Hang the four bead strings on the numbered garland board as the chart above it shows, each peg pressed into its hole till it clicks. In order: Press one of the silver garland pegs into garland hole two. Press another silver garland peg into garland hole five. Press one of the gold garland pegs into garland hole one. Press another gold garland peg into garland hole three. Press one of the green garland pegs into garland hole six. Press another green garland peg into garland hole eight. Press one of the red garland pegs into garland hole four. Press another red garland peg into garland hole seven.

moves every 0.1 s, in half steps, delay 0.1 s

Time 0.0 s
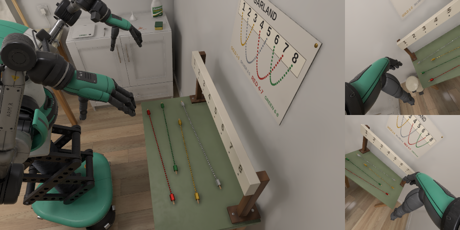C547 R458599345500600499596501528096t515488623i521606624m504606625r487607622l472604602e396619308 L448622461499600500404499473096t515512623i521394624m504394625r487393622l472396602e375607515

hold
B501496499
B505487496
B510474492
B514462488
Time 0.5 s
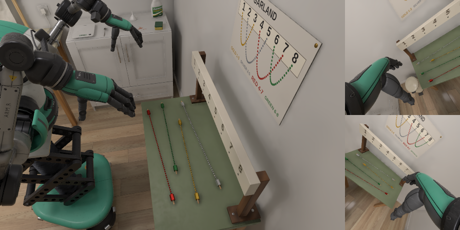C547 R459598341500600499596500527096t515488623i521606624m504606625r487607622l472604602e398619302 L451621456500600499403500474096t515512623i521394624m504394625r487393622l472396602e379607510

L509502488 B517452485
B520446483
B521442483
B520442483
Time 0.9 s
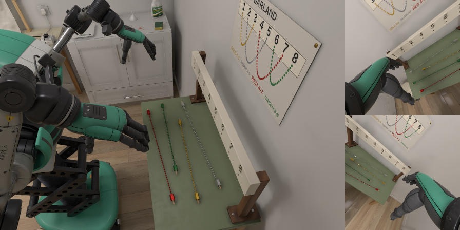C547 R471599313500600499598501522096t515488623i521606624m504606625r487607622l472604602e406619279 L468622429499600500402499479096t515512623i521394624m504394625r487393622l472396602e398607488

B519446483
B517453485
B514461488
B510473491
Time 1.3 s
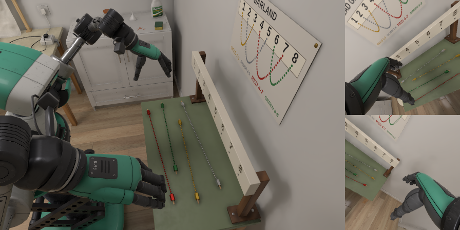C547 R479599288499600500598501518096t515488623i521606624m504606625r487607622l472604602e413619258 L481622405499600501401499483096t515512623i521394624m504394625r487393622l472396602e413607467

B505486495
hold
hold
hold
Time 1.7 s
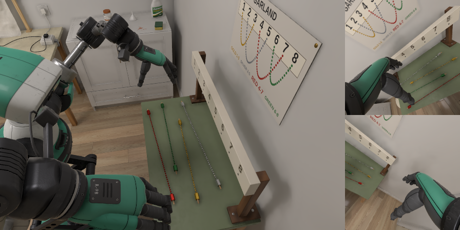C547 R479599285500600499599500517096t515488623i521606624m504606625r487607622l472604602e414619255 L482621402499600500401499484096t515512623i521394624m504394625r487393622l472396602e416606463

hold
hold
R500500498
hold
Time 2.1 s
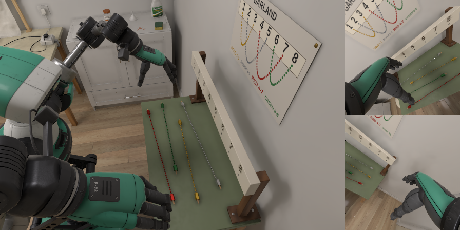C547 R480599285499600500599501517096t515488623i521606624m504606625r487607622l472604602e414619255 L483622401499600500401499484096t515512623i521394624m504394625r487393622l472396602e416607463

hold
hold
hold
Lm500503500
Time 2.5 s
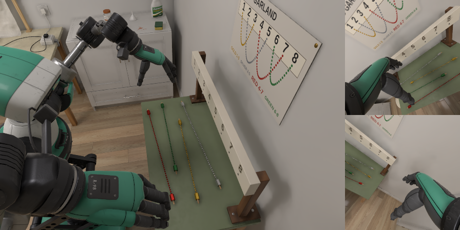C547 R479599285500600499599501517096t515488623i521606624m504606625r487607622l472604602e414619255 L483622401499600500401499484096t515512623i521394624m504394625r487393622l472396602e416607464

Li498500500m500520498r500513502l500503502
Li496500500m500547483r500540494l502524507
Li495500500m502555459r502561468l506556494
Lm502539454r503551450l507561465
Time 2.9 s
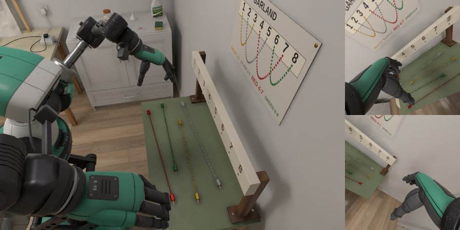C547 R479599285500600499599501517096t515488623i521606624m504606625r487607622l472604602e414619255 L483622401499600500401499484079t515512623i517394624m504441607r487436614l474424609e416607464

Li498500500m502515468r502524453l504537454
Lr501504474l501509465
Lm500500496l500500488
Ll501500498
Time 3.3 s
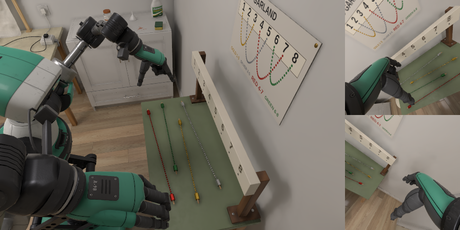C547 R479599285500600499599501517096t515488623i521606624m504606625r487607622l472604602e414619255 L483622401499600500401499484072t515512623i515395624m506456575r490460567l478462562e416607464

Rm500497500 Lm500500499l501500498
Ri498500500m500480498r500487501l500497502
Ri496500500m500453483r500460494l502476507
Ri495500500m502444459r502439468l506444494
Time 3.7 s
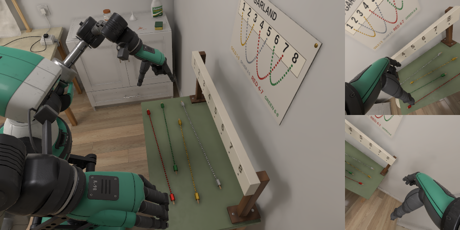C547 R479599285500600499599501517091t515488623i519606624m504582622r487589622l472597606e414619255 L483622401499600500401499484072t515512623i515394624m506456574r490460566l479462560e416607464

Rm503461454r503450451l507439465 Ll500499499
Ri498500500m502485468r502476453l504463454
Rr501496474l501491465
Rm500500496r500500491l500500488
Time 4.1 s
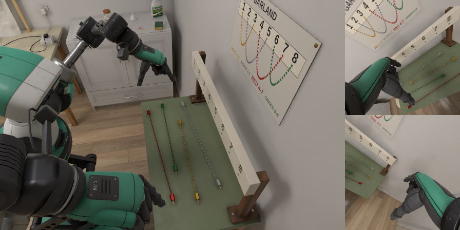C547 R479599285500600499599501517071t515488623i516605624m506544576r490540568l478538565e414619255 L483622401499600500401499484072t515512623i515394624m506456574r490460566l479461560e416607464

Rt500501500i500499500r500500498l501501495 Lt500499500i500501500
R506510507498500500500t500506501i500493501m500500499 L501508506502500502500t500494502i500506502
R516526517494498499500t500511501i500489501 L506522515507500503500t500488501i500511501
R529546528489498498500t500514501i500486498e516520498 L513538528509500504500t500486500i500515498
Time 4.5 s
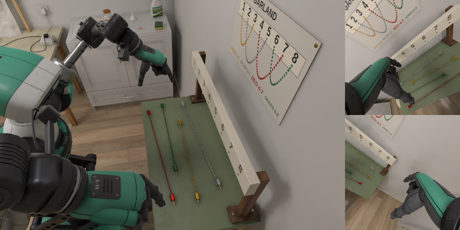C547 R481601287500600497598501517062t515494624i516598625m506544574r490540566l479539560e414619254 L483624403498600502401499484063t515506625i515401626m506456574r490460566l479461560e416607464

R538562541485498499500t500513495i500486491e516522498 L516550535513500503500t500489498i500512496
R546574549483498498500t500512489i500486484 L520560543515498505500t500491493i500510489
R547578553483496496500t500512483i500489485 L519564547518498506500t500489486i500511484
R549584552481496498500t501510487i501490492 L519566549518498508500t501490485i501511487
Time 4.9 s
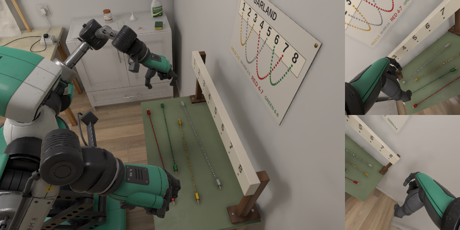C547 R490617296501599485598502519034t516511614i516578610m506544574r490540566l479539560e418623255 L487636412495599513402497483038t516490618i516419614m506456574r490460566l479461560e417612468

R549584554481496498500t501512492i501490498 L519568547518500508500t501490489i501510494
R547586555481496496500t501510497i501495500 L519570547520500506500t501488495i501509499e501518512
R547586555481496496500t500505499i500496500e526498517 L519570549520500506500t499496498i500502499r500500499e500516510
R545586555481496496500i500498500 L517568549520498506500t500500499i500501499r500501500
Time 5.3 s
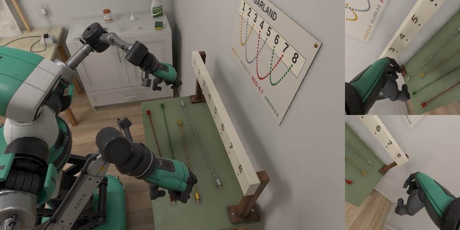C547 R501636307503596471598504522018t517523606i517570608m506544574r490540566l479539560e424624258 L491651423489596527402494482020t517478607i517430608m506456574r490460566l479461560e418616470

R544584556481496496500 L517568549520498506500t500499500i500502500r500501500
R544588556481496496500t500501500 L518570551520500508500t501498500r500500501
R544590556481496496500t500501500i500498499 L518570551520500508500t500497500
R540590557479496497500t501500500i500500499e550496548 L516572552520498508500t500496499i500504499r500499500e506518501
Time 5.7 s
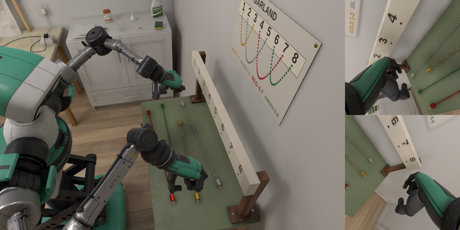C547 R510654318506590457597505524017t516524606i517568608m506544574r490540566l479539560e433624265 L495666434484590540402492480018t517477607i517431608m506456574r490460566l479461560e419622471

R536590559479496497500t501501500e552494558 L514572552522498507500t500500499i500500499
R534590560477496497500i500501500e554500564 L512570553522500507500t500499500i500501500
R532592558477496497500e555510569 L511570555522500507500i500498500
R532594558477496497500e554518576 L511574555524500507500i500499501
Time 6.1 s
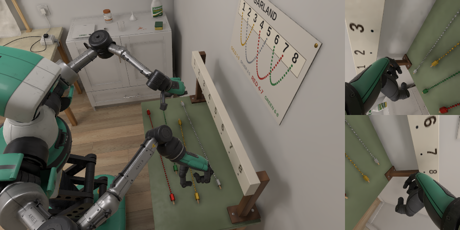C547 R518674330508581442596509526016t517525606i517568607m506544574r490540566l479539560e445624279 L497681446478581554403489478016t517475606i517432607m506456574r490460566l479461560e421626471

R532592558476496495500e552522583 L511572555524500507500
R532594558477496497500e547532588 L511572555522498507500
R534594558477496497500e542540593 L513572555522498507500
R543586554481496496500e534544597 L519566549520500506500
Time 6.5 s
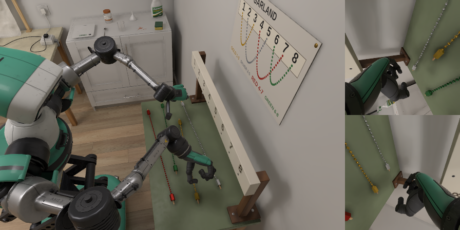C547 R525693342512569429596512527016t517525606i517569607m506544574r490540566l479539560e455631298 L500696459474570567404488475016t517475606i517431608m506456574r490460566l479461559e425632470

R551588546483496498500e525554593 L524570542515500505500
R560574538489498496500 L528560535511500504500
R560558529493498497500 L531548526509500502500
R550538519496498499500 L525534519
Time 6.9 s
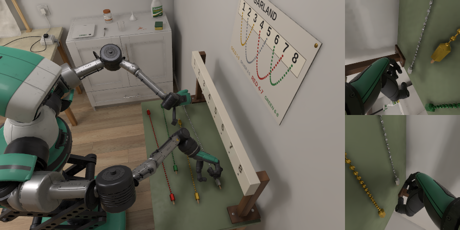C547 R537709350514562423595513527016t517525606i517569607m506544574r490540566l479539560e460643317 L506709467471562573405486473016t517475606i517431608m506456574r490460566l479461559e430640465

R536520512e500540537 L519518510502502500500
R522506505e500528516 L512506506
R510500500500500498500
hold
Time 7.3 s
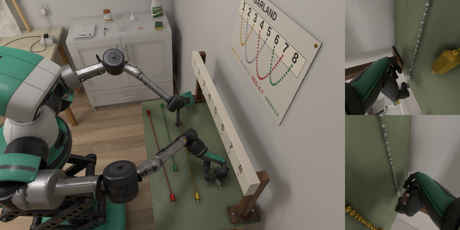C547 R542712352514561422595513528016t517525606i517569607m506544574r490540566l479539560e459649322 L509712468471561573404487474016t517475606i517431608m506456574r490460566l479461560e431642463

hold
R500498498
hold
hold
hold
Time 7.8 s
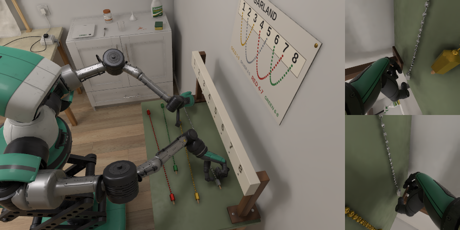C547 R542712352515561422595513528016t517525606i517569607m506544574r490540566l479539560e459649322 L509712468471562573404487474016t517475606i517431608m506456574r490460566l479461559e431642463

hold
R502504498 L500506498
R505512497500502498500 L502514498
R505516497 L503520497
R502514500 L502520500
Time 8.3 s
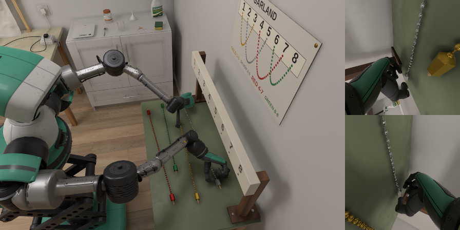C547 R543714351514560422596512527016t517525606i517569607m506544574r490540566l479539560e459650323 L509714468471562573404487474016t517475606i517431608m506456574r490460566l479461559e432644462

R500512500 L500518500
R498508500 L498512500
hold
hold
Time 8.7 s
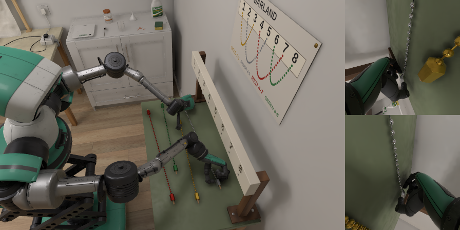C547 R543716351515560422596512527016t517525606i517569607m506544574r490540566l479539560e459651324 L509717468471562573404487474016t517475606i517431608m506456574r490460566l479461559e432645462

R500500498
hold
R500500500
Li500500499
Rt500505500i500496501 Lt501495500i501505500
hold
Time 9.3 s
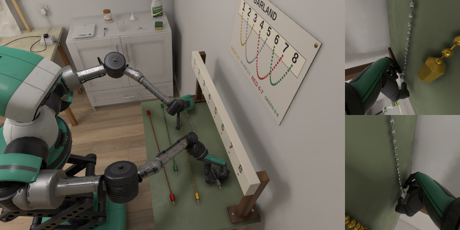C547 R543716351515560422596512527015t517526606i517568607m506544574r490540566l479539560e459652324 L509717468471562573404487474015t517474606i517432607m506456574r490460566l479461559e432645462

Ri501495500 L500500500
Rt500502500i501495500 Lt500498500i500505500
Ri501495500 Li500505500
Rt500502500i500495500 Lt500498500i500505500
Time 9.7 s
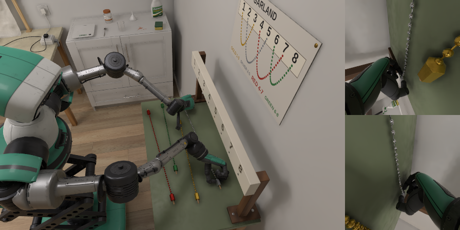C547 R543716351515560422596512527007t517530606i518562608m506544574r490540566l479539560e459651324 L509717468471562573404487474008t517470607i518438608m506456574r490460566l479461559e432645462

Rt500503500i500495500 Lt500497500i501505500
Rt500502500i500499500 Li500501500
R500500500498500500500t501505497i501494496m500500499r500500498l500500499 Lt501495497i501506496m500500499r500500499l500500499
Rt502512493i503487492m500500497r500500497l500500497 Lt502488493i503513492m500500497r500500497l500500497
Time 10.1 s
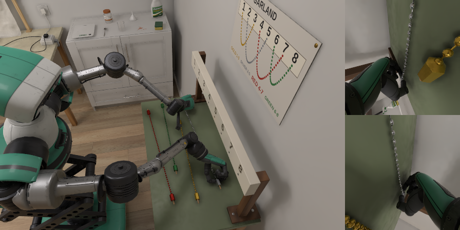C547 R543716351515560421596512527005t517532607i518560608m506544574r490540566l479539560e459652324 L509717468471562573404487474005t517468607i518440608m506456574r490460566l479461559e432645462

Rt502514492i503485491r500500497l501500497 Lt502486492i503515491l501500497
Rt501510495i502490495m500500497r500500497 Lt501488494i502512494m500500497r500500497
R498498500500498500500t500512494i501488494m500500497r500500497l501501497 L500500498500500502500t501487493i501513492m500500497r500500497l501499498
R498494502500496500500t500513493i501487493m500500497r500500497 L501494496500502502500t501485492i501515491m500500497l500500498
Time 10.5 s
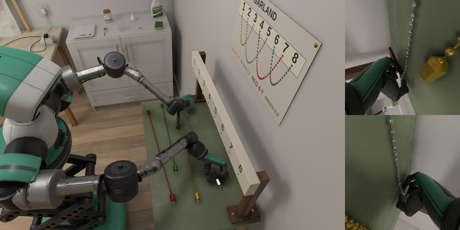C547 R543716351515560421595512527004t519533606i520559607m506544570r490540562l479539556e459651324 L509717468471562573404487474004t519467606i520441607m506456570r490460562l479460556e432645461

R499482504500492500500t500515492i502485492m500500497r500500497l500500498 L501484496500508502500t501484491i502516490m500500497r500500497l500500498
R497472507500486500500t500513493i500487493m500500497r500501497l500500498 L501472494500514500500t500484491i502516491m500500497r500500497l500500498
R495466507500482500500m500500497l500500498 L500468492500518500500t499488494i502512494m500500497l500499498
R495466507500482500500t501507496i502492496m500500497r500501497l500501498 L500468490500518500500t499492496i502509497m500500497r500499497l500499498
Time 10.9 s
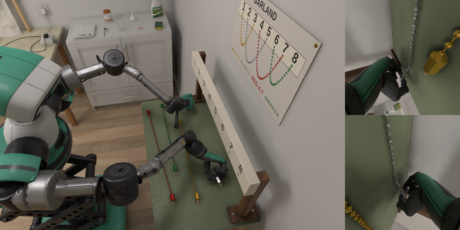C547 R543711353522560423593512536003t518533607i518559608m506544566r490541559l479540553e460647319 L509712467478561576403486482004t519467607i518441608m506456566r490460559l479460553e430642465

R497476507500486500500m500500497l500501498 L500478492500514500500m500500497l500499498
Rm500501498r500501498 L502490498i502509495m500499498
Rt500508496l500501499 Li501509495r499499499l500499499
R500500500
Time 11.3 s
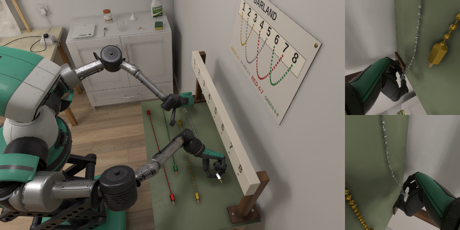C547 R543708354527560424590512542004t518533607i519559608m506544563r490541556l478541551e460645316 L510709466483561577402486489004t518467607i519441608m506455563r490459557l478459551e428640467

Rm500501499r499502500
Lr500498499
R491490498500496500500 L496488499500504500500e497486503
R481476496500490500500 L491470496500510500500
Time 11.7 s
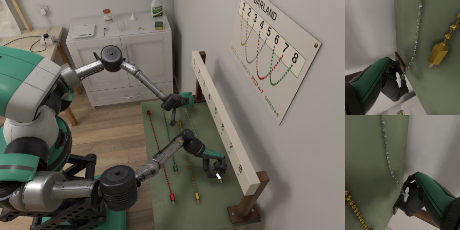C547 R542708354527560425590513543004t518533607i519559608m506545562r490543556l478542551e460644315 L510709466483561577401486490004t518467607i518441608m506455563r490457556l478458551e428639467

R468460493502484500500e495460450 L483452496500518500500
R454450494502478500500t500509495i501491495e489452435 L474442496500526500500
R441444495500472500500t501510494i502489494e483454426 L470438495500532500500
R434444497500470500500t501512493i502487493e476458423 L467440489500536500500t500491495i502510495
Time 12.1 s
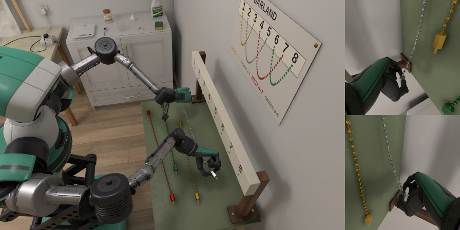C547 R533698353539560430582512556004t518533607i519559608m506545562r490543556l478542551e457635302 L505698465498561579401487508004t518467607i518441608m506455563r490457556l478458551e420632476

R430446498500468500500t501514492i502486492e471458429 L466442487500536500500t500489494i502511494
R431450502500468500500t501516490i502484490 L468448485498536502500t500487492i502513492
R442454507498468502500t501518489i502483489 L475454487498538502500t501485491i503515491
R460454515500468502500t502517490 L485454489500538500500t501483490i503516490
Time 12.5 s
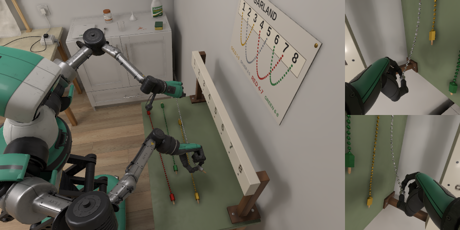C547 R520688354554560441566513574004t518533606i521559608m506545562r490543556l478542551e451628287 L500686461520562576407487535004t518467607i518441608m506455563r490457556l478458551e406627485

R477454524500466502500 L493456487500536500500t501482489i504518488
R485454532500466502500 L498456484498538500500
R490452537500468500500t502516490i502485490r500500499 L502456481498538500500e462492515
R491452541500468500500t502518489i502483489 L504456481500538500500
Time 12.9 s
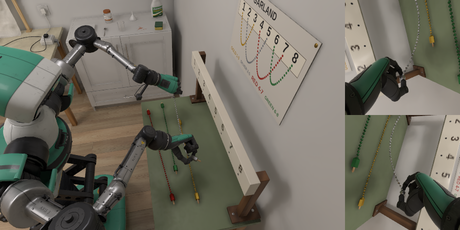C547 R517678361566561457546513588004t518533607i519559608m506545562r490543556l478542551e447625282 L500677457540562567421487559004t518467607i519441608m506455563r490457556l478458551e396627490

R491452543500468500500t502516490i502485490 L503458479500538500500
R492454545500466502500t502517490i503484490e492480500 L505458476498538500500
R492454547500466502500t502518489i502483489e493476506 L505458476498536500500
R494454545500468500500 L507460476500536502500
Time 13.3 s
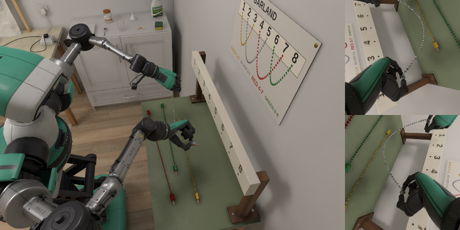C547 R515668371574561474523513596004t518533607i519559608m506545562r490543556l478542551e446621282 L502668452557562553440488579004t518467607i519441608m506455563r490457556l478458551e391626492

R498456544500468500500i503483489 L507460478500538502500
R501460541500466502500 L507464476498540500500
R508466537500466502500 L510468481498538500500
R517472531500466500500 L517474486500538500500
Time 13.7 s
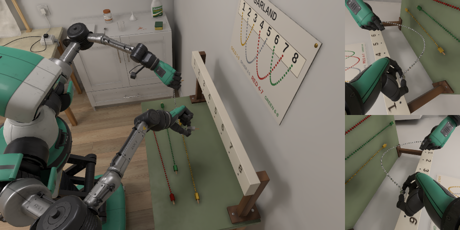C547 R516660381578562492499514599004t518533607i519559608m506545562r490543556l478542551e446619284 L504660446570563535464488593004t518467607i519441608m506455563r490457556l478458551e391626492

R528478524500468500500 L529480491500536500500
R537482520500472500500 L540484497500532500500
R539488518502480500500 L546488502500524500500
R534494513502488500500 L538494506500512500500
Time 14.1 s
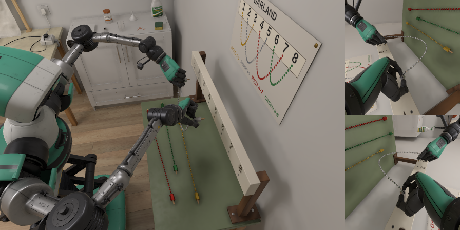C547 R523656386578562508480513597004t518533607i519559608m506545562r490543556l478542551e449623288 L512656445576563518486488598004t518467607i519441608m506455563r490457556l478458551e397627490

R522498507 L524498505500504500500
R509498504t502516490i503485490 L509498502t501483490i503516490
Rt501511493i502489493l500500499 Lt500488493i502512493m500499499l500500499e502494498
Rt500508495i501492496 Lt500492495i501509495r500500499
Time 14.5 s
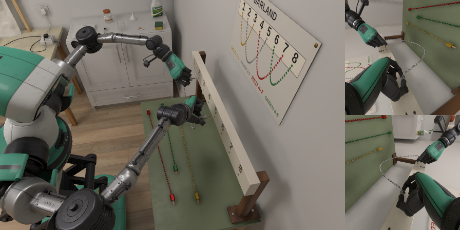C547 R526656388578562510478513597004t519533607i518559608m506545562r490543556l478542551e451624290 L515656445576563517488488599004t518467607i518441608m506455563r490457556l478458551e400627489

hold
hold
Rl501500501 Ll501500501
L500498500
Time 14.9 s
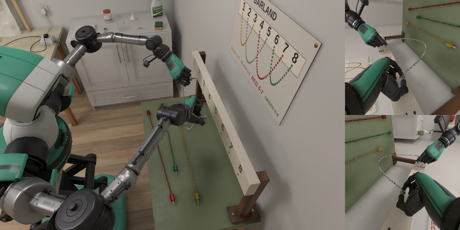C547 R526656388578562510478513597004t519533607i518559608m506545562r490543555l478542550e451624289 L515656445576563517488488599005t518467607i518441608m506454562r490457555l478458550e400627489

hold
hold
hold
hold
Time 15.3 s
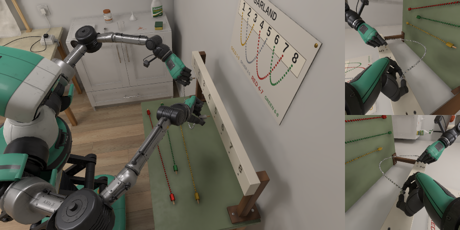C547 R526656388578562510478513597004t519533607i518559608m506545562r490543556l478542551e451624289 L515656445576563517488488599005t518467607i518441608m506454562r490457555l478458551e400627489

hold
hold
hold
hold
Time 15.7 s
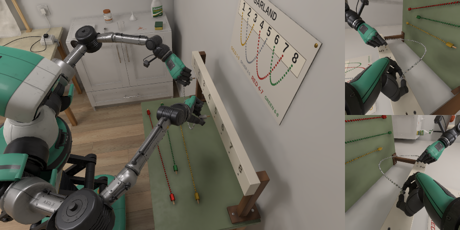C547 R526656388578562510478513597004t519533607i518559608m506545562r490543556l478542551e451624289 L515656445576563517488488599005t518467607i518441608m506454562r490457555l478458551e400627489

hold
hold
hold
hold
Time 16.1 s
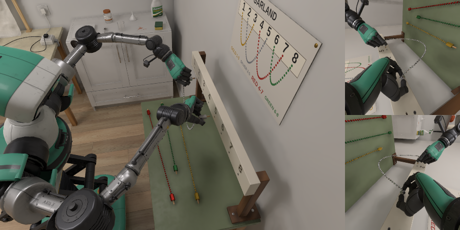C547 R526656388578562510478513597004t519533607i518559608m506545562r490543556l478542551e451624289 L515656445576563517488488599005t518467607i518441608m506454562r490457555l478458551e400627489

hold
hold
hold
hold
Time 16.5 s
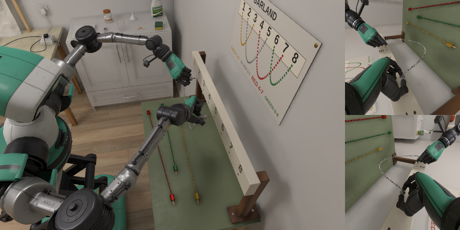C547 R526656388578562510478513597004t519533607i518559608m506545562r490543556l478542551e451624289 L515656445576563517488488599005t518467607i518441608m506454562r490457555l478458551e400627489

hold
hold
hold
R504502499498500502500 L502500500500502498500
R510504498498502502500 L506502501499502496500
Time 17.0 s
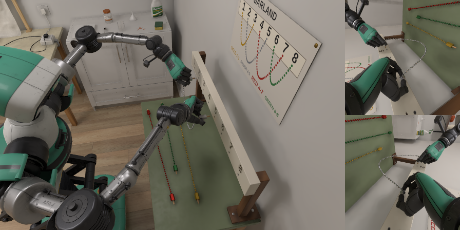C547 R526656388578562510478513597004t519533607i518559608m506545562r490543556l478542551e451624290 L515656445576563517488488599005t518467607i518441608m506454562r490457555l478458551e400627489

R516504498 L511502504
R516504500 L515502503500500498500
R515502503e503496512 L515500501
R513500503e502496510 L513500501
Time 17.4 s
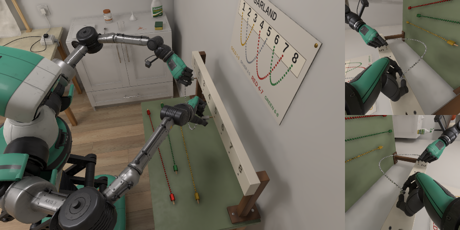C547 R530657388577563509478513597004t519533607i518559608m506545562r490543556l478542551e452624292 L518656446577561516489489599005t518467607i518441608m506454562r490457555l478458551e402628488

R513498501500500500500 L511498504
R509500502 L511498502
R506498501
Rt499508495i502491495 Lt499491495i502510495r500500501
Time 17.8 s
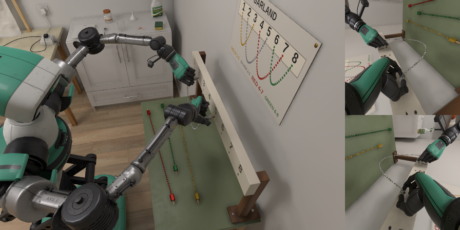C547 R532657388577563509478513597004t519533606i518559608m506545562r490543556l478542551e452625293 L520656446577561516489489599005t518467607i518441608m506454562r490457555l478458551e404628487

Rt499510494i502489494 L502500502t499492496i502509495
Rt499512493i502487493 Lt499491495i502510494
Rt500514492i503486492 Lt499489494i502512493
Rt500516491i504484490 Lt500487493i503513492
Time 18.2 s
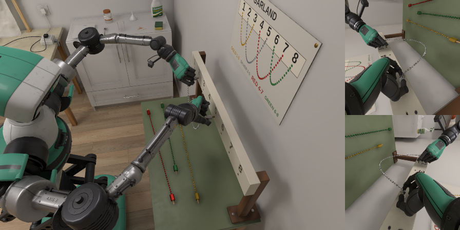C547 R532657388577563509478513597004t519533606i518559608m506545562r490543556l478542551e452625293 L520656446577561516489489599005t518467607i518441608m506454562r490457556l478458551e404628487

Rt500517490i504483489 Lt500485492i503515491
Lt500484491i502516490
Lt501482489i498516489
Li501517489
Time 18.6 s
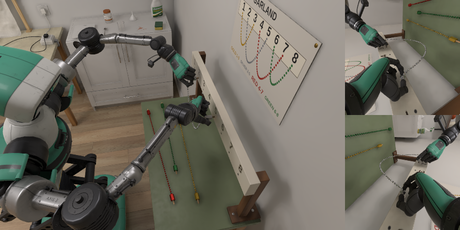C547 R532657388577563509478513597004t519533606i518559608m506545562r490543556l478542551e452625293 L520656446577561516489489599004t517467607i520441608m506454562r490457556l478458551e404628487

hold
L504498501
hold
hold
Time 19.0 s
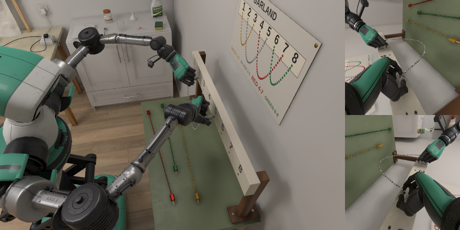C547 R532657388577563509478513597004t519533606i518559608m506545562r490543556l478542551e452625293 L520656446577561516489489599004t517467607i519441608m506454562r490457556l478458551e404628487

R504500499
R506500501 L507500503
R508500500 L509500502
R510502500 L509500502
